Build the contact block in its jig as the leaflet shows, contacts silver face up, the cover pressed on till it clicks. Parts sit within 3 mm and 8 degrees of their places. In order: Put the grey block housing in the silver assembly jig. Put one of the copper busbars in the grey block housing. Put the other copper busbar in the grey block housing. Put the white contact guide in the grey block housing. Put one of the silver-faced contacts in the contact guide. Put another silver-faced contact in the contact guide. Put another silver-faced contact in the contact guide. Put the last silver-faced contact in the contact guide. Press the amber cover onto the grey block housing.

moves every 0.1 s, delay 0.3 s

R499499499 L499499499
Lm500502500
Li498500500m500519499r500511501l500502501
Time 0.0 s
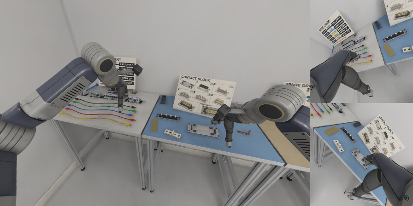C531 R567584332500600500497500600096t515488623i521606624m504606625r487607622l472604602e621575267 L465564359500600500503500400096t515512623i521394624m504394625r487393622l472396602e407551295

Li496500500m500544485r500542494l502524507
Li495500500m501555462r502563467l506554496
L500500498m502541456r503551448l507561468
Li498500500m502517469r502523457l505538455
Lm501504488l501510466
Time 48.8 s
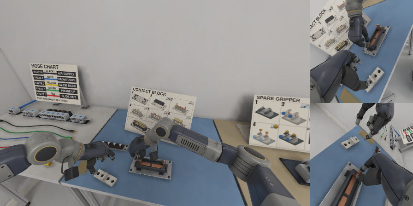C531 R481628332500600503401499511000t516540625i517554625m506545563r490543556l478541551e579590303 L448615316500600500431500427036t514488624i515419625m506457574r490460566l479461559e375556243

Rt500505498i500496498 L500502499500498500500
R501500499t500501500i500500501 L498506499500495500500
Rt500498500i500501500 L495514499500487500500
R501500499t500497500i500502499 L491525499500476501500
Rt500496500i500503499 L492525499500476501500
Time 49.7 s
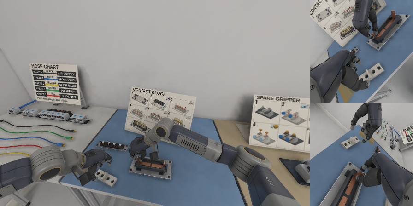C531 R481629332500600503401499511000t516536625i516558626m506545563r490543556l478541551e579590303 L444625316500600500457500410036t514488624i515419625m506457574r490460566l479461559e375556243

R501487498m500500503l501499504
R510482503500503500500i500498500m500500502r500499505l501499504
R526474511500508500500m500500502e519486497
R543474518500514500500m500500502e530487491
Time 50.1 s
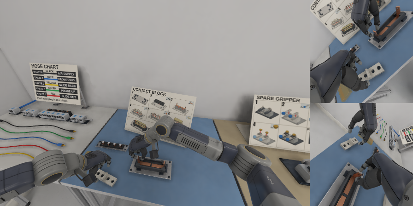C531 R481625332500600503401499511008t515530625i515564626m507543569r490541562l478540556e579589303 L444627316500600500461500408036t514488624i515419625m506457574r490460566l479461559e374559243

R555482523500519500500m500500502e535493484
R561489526499522500500m500500502r500500501e536497479
R563493527498524500500e533498478
R562496526499523500500m500501502e529499478 L501500499
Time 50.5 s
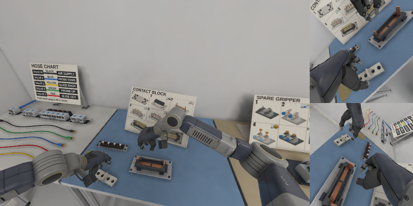C531 R495616338500600503404499527008t515530625i515563626m507543571r490540565l479539559e586585301 L444627316500600500461500408036t514488624i515419625m506457574r490460566l479461559e374559243

R561499526499521500500e524500479
R551501522499516500500e517499484
R534504514499510500500
R518505507500505500500
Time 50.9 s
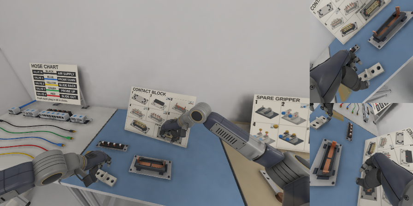C531 R522613351500600501419499558008t515530625i515563626m507543574r490540566l479539559e601584292 L444627316500600500461500408036t514488624i515419625m506457574r490460566l479461559e374559243

hold
hold
hold
R500499499
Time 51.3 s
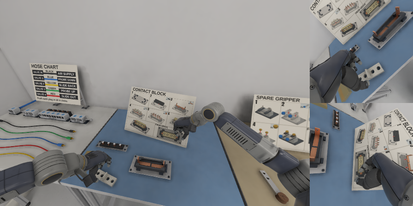C531 R535615356499600500427500569008t515530625i515563626m507544574r490540566l479539559e606585286 L444627316500600500461500408036t514488624i515419625m506457574r490460566l479461559e374559243

hold
L500501499t500496500i500504500
L500506499500499500500t500495500i500505500
L500512499i500505500
L500513498t500496500i500505500
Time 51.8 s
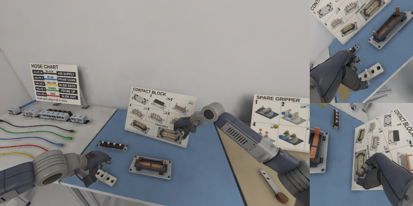C531 R535615356500600500427500569008t515530625i515563626m507544574r490540566l479539559e606585286 L444627316500600500461500408036t514488624i515419625m506457574r490460566l479461559e374559243

L500511499t500496500i500505500e500506503
L500508499i500505500
L501504499t500496500i500505500
Lt500496500i500505500
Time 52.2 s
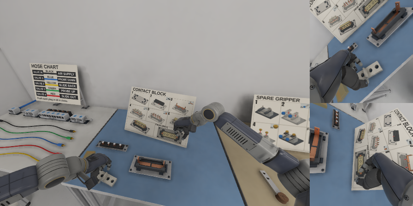C531 R535615356500600500427500569008t515530625i515563626m507544574r490540566l479539559e607585286 L444632316500600500461500408027t515483624i515426625m506457574r490460566l479461559e374563243

L500500499t500496500i500505500
Lt500496500i500505500
Lt500496500i500501500
Li501504499
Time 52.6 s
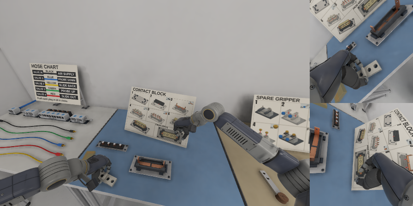C531 R535615356500600500427500569008t515530625i515563626m507544574r490540566l479539559e606585286 L444634316500600500461500408019t515478624i515431625m506457574r490460566l479461559e374564244

Lt501492498i502510497m500500498r500500498l500500498
L500496499t501487497i502515496m500500497r500500497l501500497
L502491499t501486496m500500497
L508481499500499500500t501485496i501514496m500500497r500500497l501499497
L516472499501498500500m500500497r500500497
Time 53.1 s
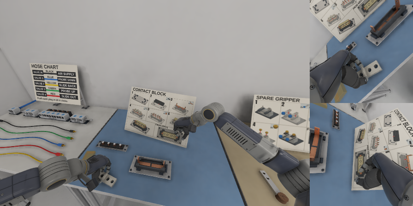C531 R535615356500600500427500569008t515530625i515563626m507544574r490540566l479539559e606585286 L444634316500600500461500408017t515476624i516434625m506456573r490460565l479461558e374564243

L532469498501496500500t501486497i502514496m500500497r500500497l500500498e506491531
L548471497502495500500m500500497r500500497l500500498e514496553
L557477498503495500500e525500569
L559483499504494500500m500500497r500499497l500499498e539499577
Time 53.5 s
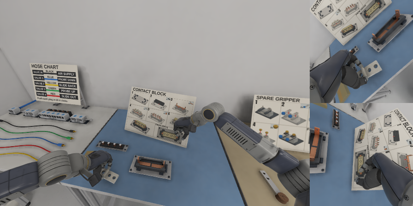C531 R535615356500600500427500569008t515530625i515563626m507544574r490540566l479539559e607585286 L449625316500600501464501407016t515476624i515434625m507456569r490460561l479460555e375561246

L560486500504494500500e551497577
L559487505504494500500m500500497l500499498e559495569
L553490518504494500500m500499498r499499499l500499499e560497554
L544496528503495500500e550501537
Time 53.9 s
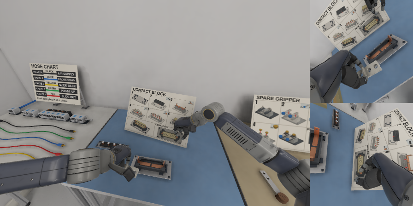C531 R535615356500600500427500569008t515530625i515563626m507544574r490540566l479539559e606585286 L470616316499600505470504405016t515476624i515434625m507456566r490460559l479460553e385559273

L527513526503496500500e530509521
L511528518503497500500m500499499r500499499e514518510
L502526509e505516504
L499516502e501508501
